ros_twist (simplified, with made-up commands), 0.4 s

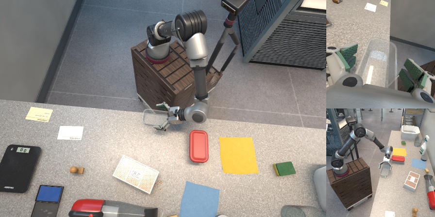R 613 324 64, 54 -61 -57, -75 -67 0, 112. Camera 855 558 971, -31 -26 -92, -75 65 7

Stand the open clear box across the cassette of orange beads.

twist: {linear: {x: 0.009, y: -0.011, z: -0.011}, angular: {x: 0.01, y: 0.00, z: 0.00}}
gripper: {position: 0.112}
